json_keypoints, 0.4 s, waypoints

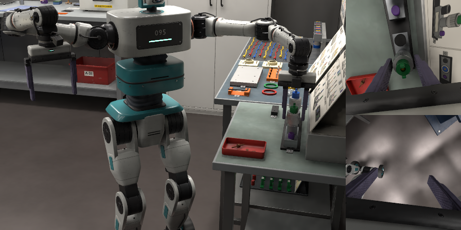R 342 -487 246, 0 0 -100, 0 -100 0, 128. L 609 321 109, 0 0 -100, 68 73 0, 56. Base. Camera 1883 -815 771, -83 42 -37, 45 89 -1
{"right": {"points": [341.7, -486.9, 366.0, 341.7, -412.8, 246.0, 341.6, -560.8, 246.0]}, "left": {"points": [608.5, 320.8, 228.5, 634.3, 348.7, 108.6, 582.8, 293.1, 108.5]}, "base": [0.0, 0.0, 0.000]}

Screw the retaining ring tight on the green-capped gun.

{"right": {"points": [341.6, -486.9, 365.8, 341.7, -412.9, 245.8, 341.6, -560.9, 245.8]}, "left": {"points": [608.3, 321.0, 228.7, 620.5, 334.2, 108.7, 596.2, 307.9, 108.7]}, "base": [0.2, 0.0, 0.000]}
